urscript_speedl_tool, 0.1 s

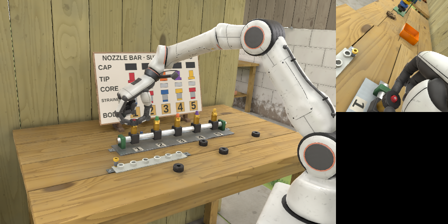R -116 376 1063, -1 100 -2, -88 -2 -47, 15, tips 24 40 154, 25 90 156, 9 61 96, -14 57 85, -30 57 77. Base. Camera 467, 1 29 96, 100 -5 0

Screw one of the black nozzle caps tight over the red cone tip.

speedl(in_tool([0.000, -0.006, -0.004, 0.00, -0.01, 1.41]), a=5)
rq_move(255)
set_thumb([0.000, 0.000, 0.000])
set_index([0.000, 0.000, 0.000])
set_middle([0.000, 0.000, -0.019])
set_ring([-0.004, 0.003, -0.018])
set_little([-0.002, 0.005, -0.015])
set_base([0.000, 0.000, 0.00])
